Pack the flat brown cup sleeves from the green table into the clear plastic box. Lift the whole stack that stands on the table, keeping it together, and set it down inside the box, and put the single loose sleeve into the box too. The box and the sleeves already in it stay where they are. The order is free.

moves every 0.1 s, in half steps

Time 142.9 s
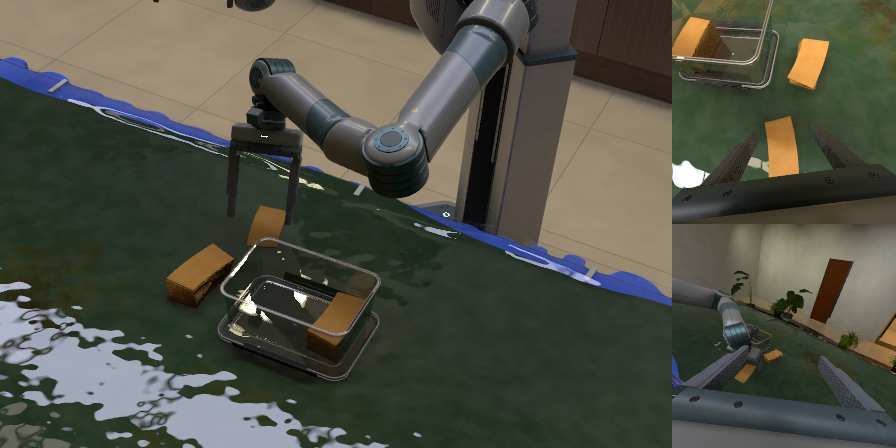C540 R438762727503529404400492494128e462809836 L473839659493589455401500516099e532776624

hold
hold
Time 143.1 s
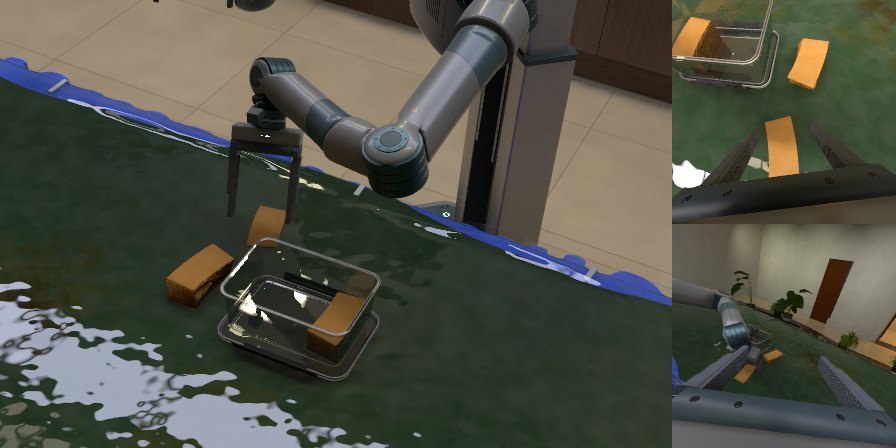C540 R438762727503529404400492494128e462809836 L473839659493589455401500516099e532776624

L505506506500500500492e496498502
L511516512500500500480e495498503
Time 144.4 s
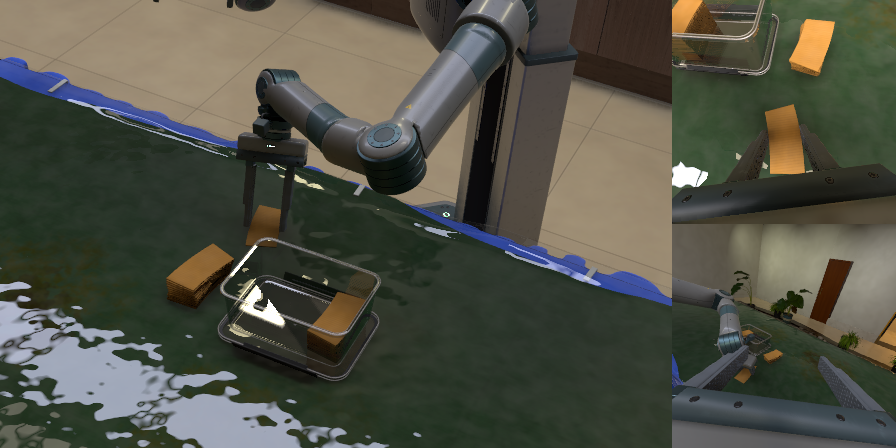C540 R438762727503529404400492494128e462809836 L475847662493589455401500516058e530775625

L503504501500500500500
hold
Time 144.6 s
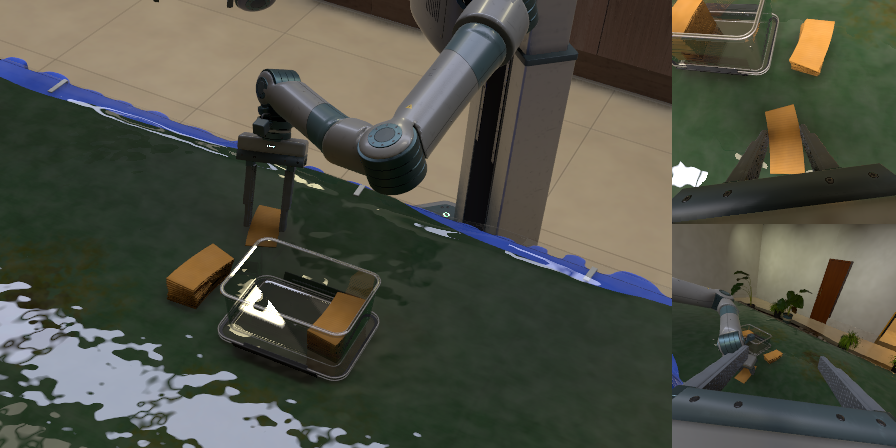C540 R438762727503529404400492494128e462809836 L475847662493589455401500516058e531775625

hold
hold
L503492496
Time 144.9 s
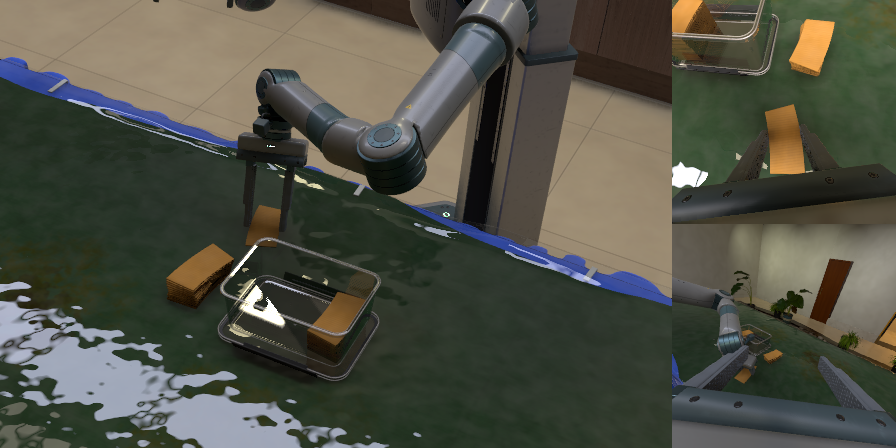C540 R438762727503529404400492494128e462809836 L475847662492589455401500516058e530775625

L503474494
L504442487500502500500e508462485
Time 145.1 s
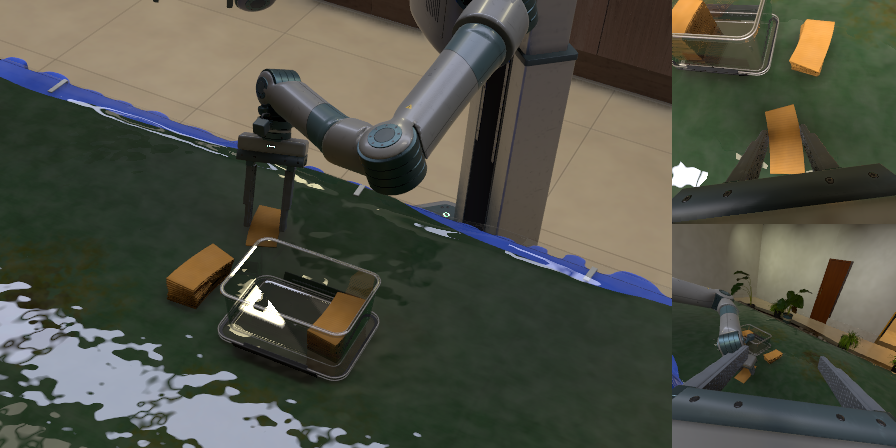C540 R438762727503529404400492494128e462809836 L475847662493589455401500516058e531775625

L504410482e505426479
L504388478500504500500e502390478
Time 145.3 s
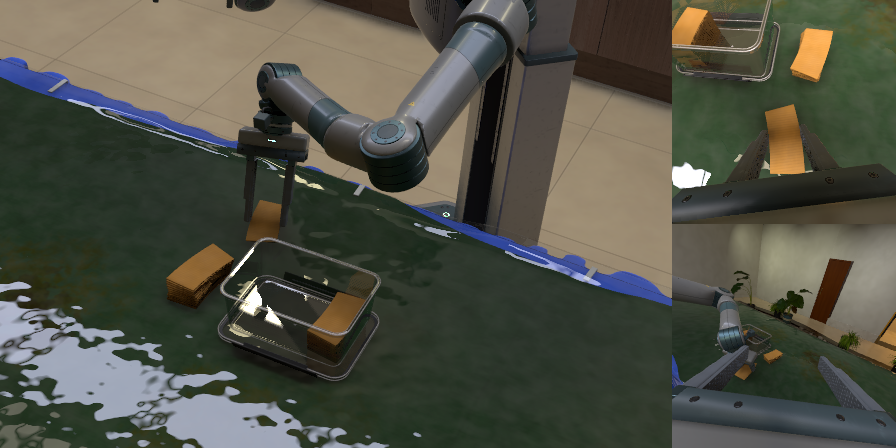C540 R438762727503529404400492494128e462809836 L476841660492589455401500517058e531771623

L505378475e509386477
L507380462500504500500e526388473
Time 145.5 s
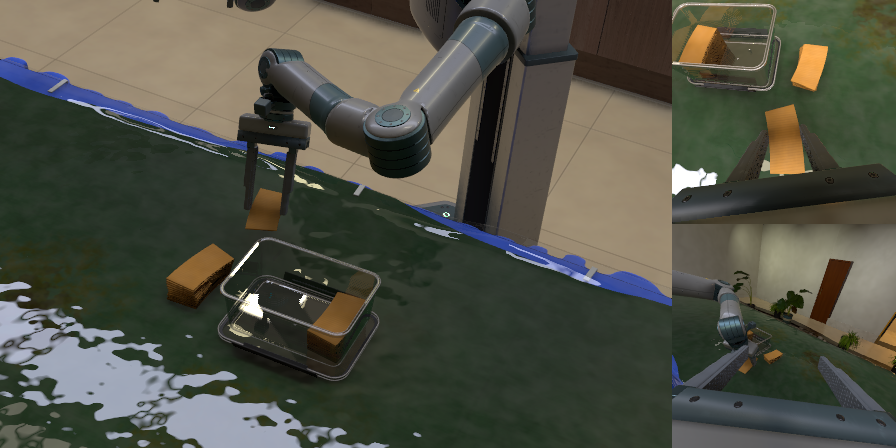C540 R438762727503529404400492494128e462809836 L476832658491589455402500518058e532761621

L509388448500506500500e544400468
Re500500500 L513412417499510498500e574422461
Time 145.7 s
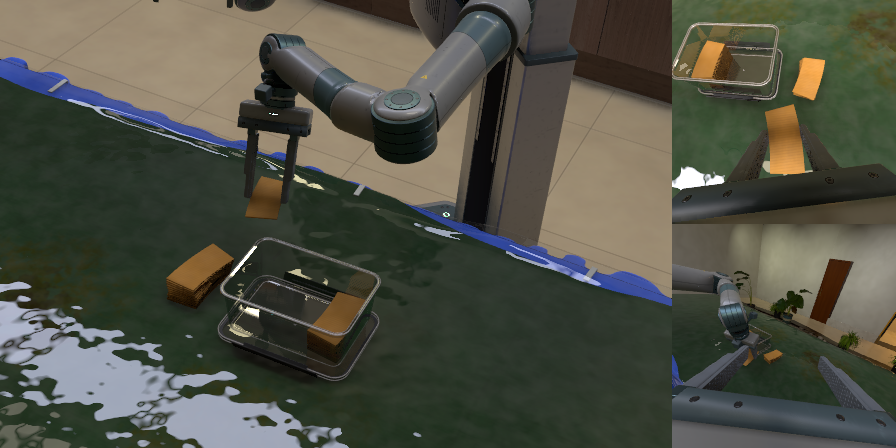C540 R438762727503528404400492494128e462809836 L476823655491589455402499520058e535753619

L517440390499514498500e601450452
L518468366500516500500e621476450
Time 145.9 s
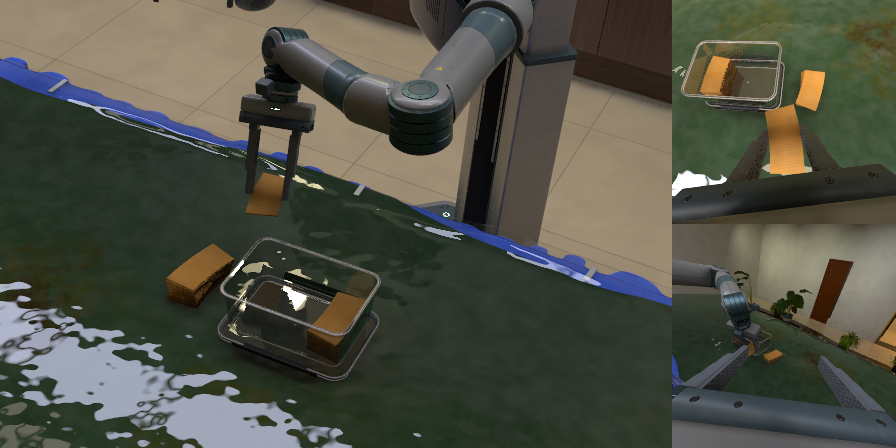C540 R438762727503528404400492494128e462809837 L477817648490589456403500523058e542748615

L521484354500518500500
L520494349500520500500
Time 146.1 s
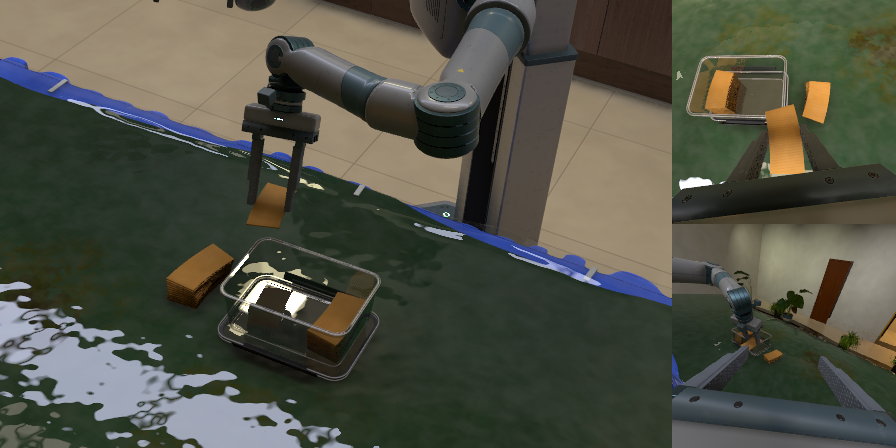C540 R438762727503529404400492494128e462809837 L479816636488589457404500527058e552747611

L519496350498520501500
L520498356498520501500
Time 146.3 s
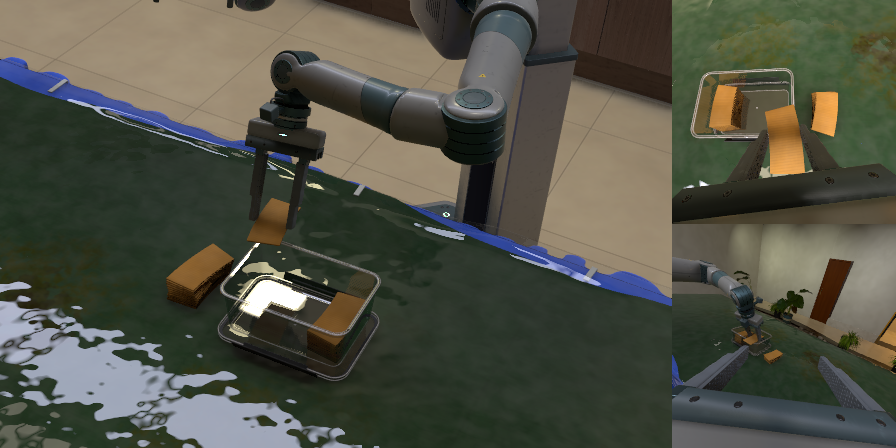C540 R438762726503529404400492494128e462809837 L480816625486590458405500532058e562747609

L518498366498518501500
L515498395498514501500
